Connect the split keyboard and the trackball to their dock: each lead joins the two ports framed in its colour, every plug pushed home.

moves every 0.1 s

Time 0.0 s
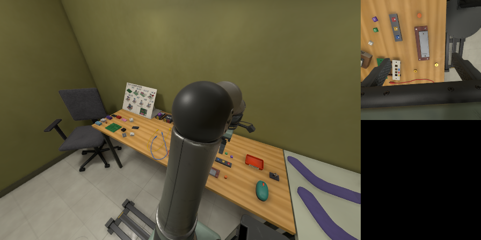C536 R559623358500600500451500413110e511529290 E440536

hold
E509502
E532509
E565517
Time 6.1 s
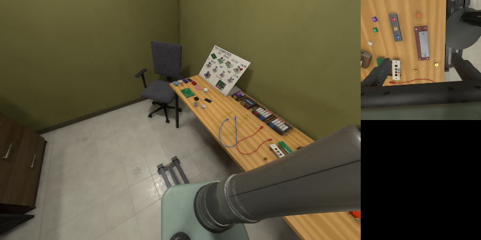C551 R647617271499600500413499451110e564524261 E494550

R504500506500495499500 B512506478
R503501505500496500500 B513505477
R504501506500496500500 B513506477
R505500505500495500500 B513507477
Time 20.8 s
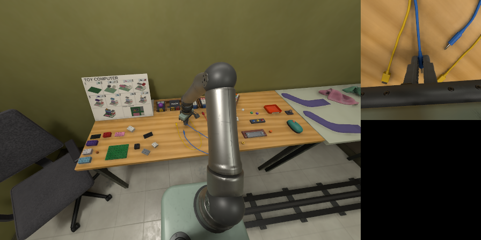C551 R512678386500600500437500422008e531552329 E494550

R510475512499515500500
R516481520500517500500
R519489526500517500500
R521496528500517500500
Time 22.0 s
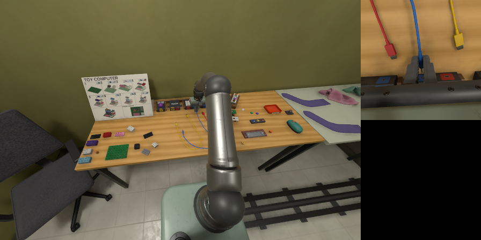C551 R533678418499600499401499486008e536569341 E494550

R501512507
R499506502500501500500
R499502500
hold
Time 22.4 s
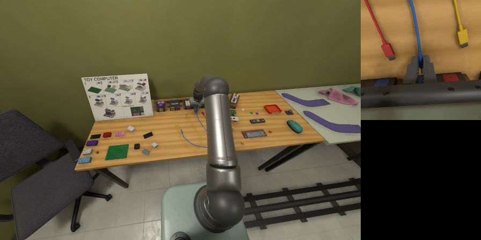C551 R533680419499600500401499487008e536572343 E494550

hold
hold
R500500503
R499500506
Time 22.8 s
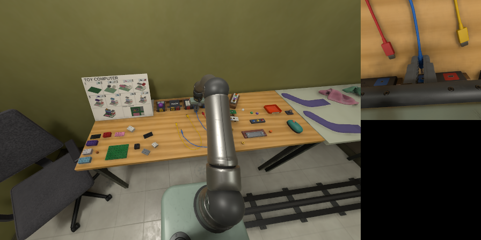C551 R533680419499600500401499487008e536573343 E494550

R499500508
R499500508
R499501507501500500500
R499500506
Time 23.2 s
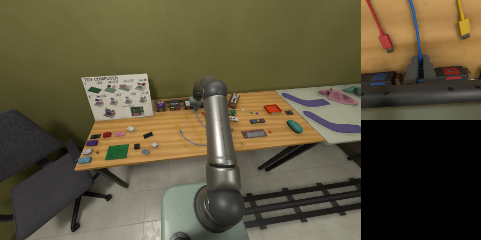C551 R532680423499600500401499487008e535576345 E494550

R499500506
R499500506
R499500506
R499500506
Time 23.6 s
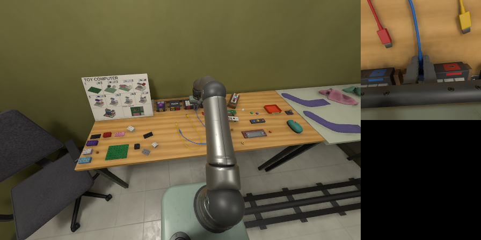C551 R532680425499600500401499487008e535578346 E494550

R499501507501500500500
R499501507502500500500
hold
hold
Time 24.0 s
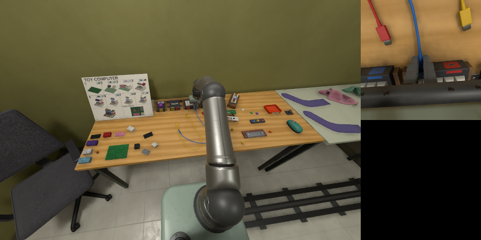C551 R532680427500600500401500487008e535579347 E494550

hold
R500500503501500500500
R500500501500500500520
hold
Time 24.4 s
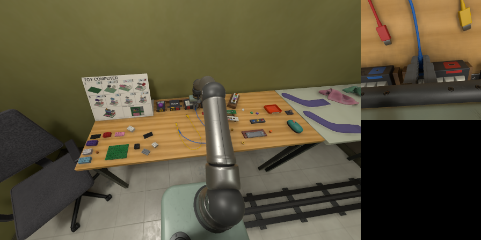C551 R532680426500600500401500487008e535579346 E494550

hold
hold
hold
R500500500
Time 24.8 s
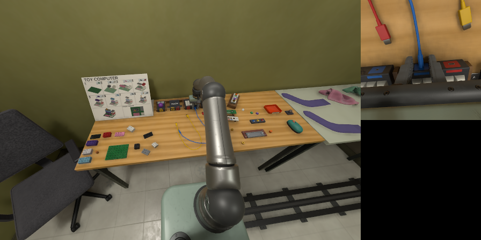C551 R532680427500600500401500487028e535579346 E494550

R500500499
hold
hold
hold
R500491497500499500500
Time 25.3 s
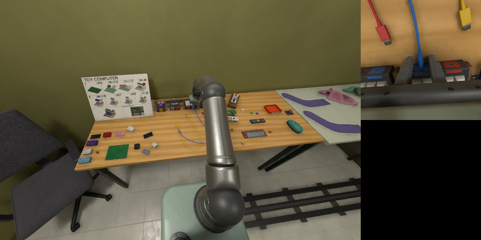C551 R532680426500600500401500487028e535579346 E494550

R498482492500497500500
R488476481500491500500
R477478471499486500500
R471485467500484500500
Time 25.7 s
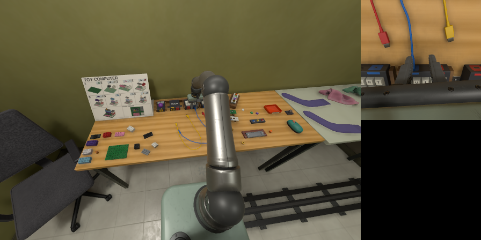C551 R528672420499600500402500478028e533567340 E494550

R470494469500484500500
R475499476499488500500
R484500485499493500500
R493501493500496500500
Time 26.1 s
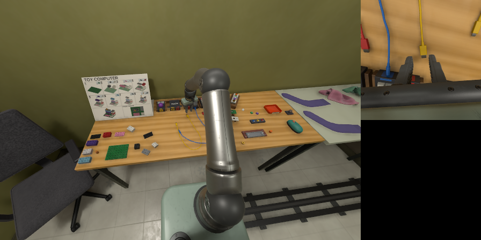C551 R517670408500600500409500458028e530559335 E494550

hold
R500500500
hold
R500501500
R500506500
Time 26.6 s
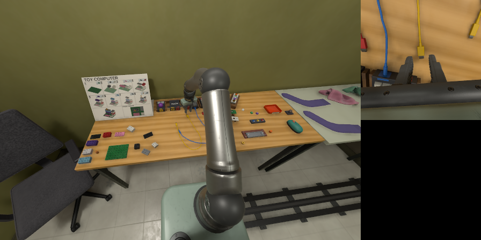C551 R516670407500600500410500456028e530559335 E494550

R500511500
R500518500
R500523500
R500522500
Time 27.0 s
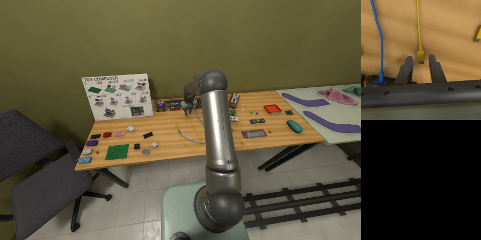C551 R516677407500600500410500456028e529563337 E494550

R500517501
R500512500
R500508500
hold
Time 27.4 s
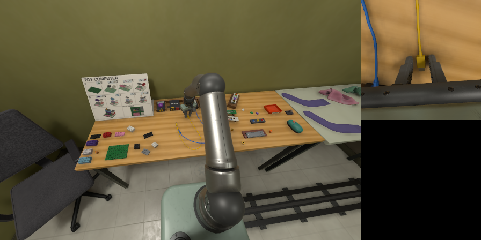C551 R516683407500600500410500456028e529566339 E494550

hold
hold
R500500500500500500472
hold
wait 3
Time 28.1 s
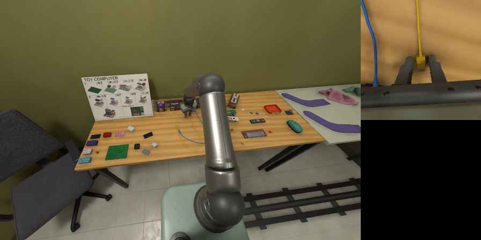C551 R516683407500600500410500456026e529566339 E494550

hold
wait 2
R500499500
R500492499500501500500
R498483499500502500500
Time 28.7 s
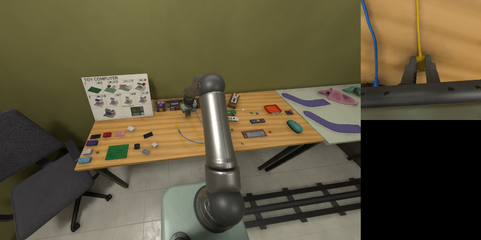C551 R516682407500600500410500457014e529565339 E494550

R488474500500505500500
R476471502500509500500
R463480505500511500500
R455492507499512500500
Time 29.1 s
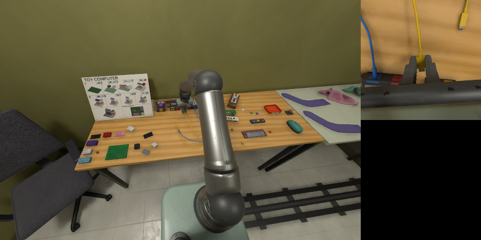C551 R508672408499600501406500466014e523561335 E494550

R454503509499511500500
R457508511500511500500
R470515511501509500500
R482519510501506500500
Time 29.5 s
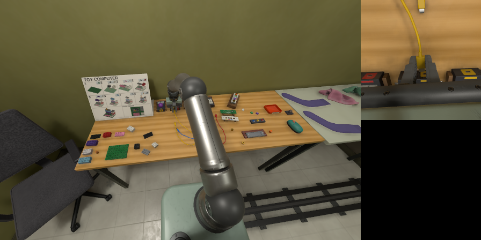C551 R489675412500600500401500484014e512570338 E494550

R492517508500504500500
R497512506
R500506503
hold
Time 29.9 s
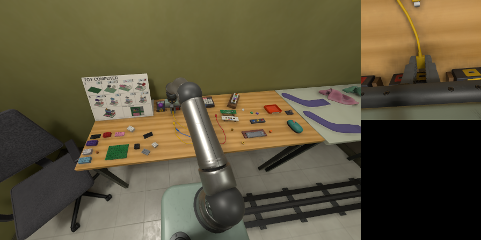C551 R486680415500600500401500487014e510576341 E494550

hold
hold
hold
hold
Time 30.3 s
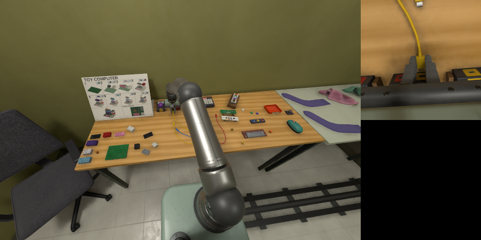C551 R486680415500600500401500487014e510576341 E494550

hold
hold
hold
hold
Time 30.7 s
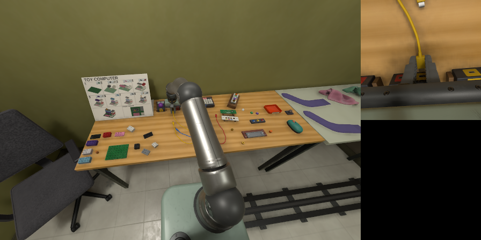C551 R486680415500600500401500487014e510576341 E494550

hold
hold
R500501503
R500501506
R499501507
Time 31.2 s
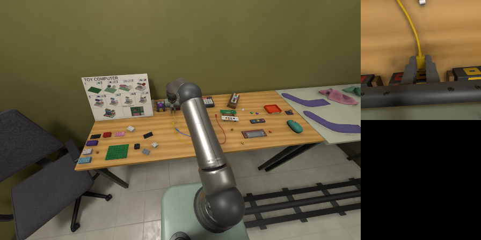C551 R486680416500600500401500487014e510577341 E494550

R499500506
R499499506501500501500
R500500506
R499501506502500500500
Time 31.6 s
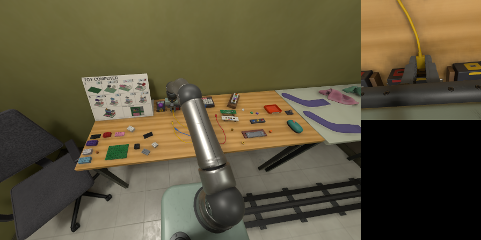C551 R486680419499600500401499487014e511579342 E494550

R499501506
R499501506
R499500507
R499501508502500500500
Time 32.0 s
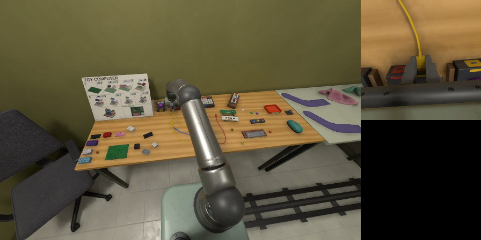C551 R485680420500600501401500487014e510581343 E494550

R499501509
R499501510503500501500
hold
hold
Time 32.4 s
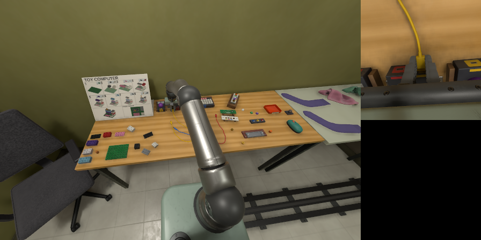C551 R485680421500600501401500487014e510581344 E494550

hold
R499501512504500501500
R498501513505500501500
R498501514
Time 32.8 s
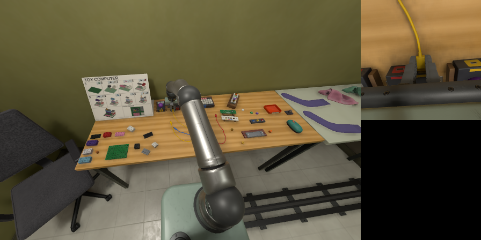C551 R485680421499600501401500487014e510581344 E494550

hold
hold
hold
R499500507502500500500
R500499502500500500514
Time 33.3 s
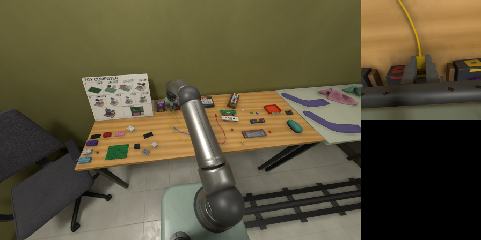C551 R485680420500600500401500487014e510581343 E494550

R500499501500500500500
hold
R499500499
hold
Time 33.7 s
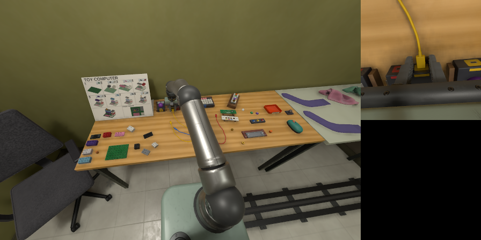C551 R485680420500600500401500487028e510581343 E494550

hold
hold
R500494498
R500486494500499500500
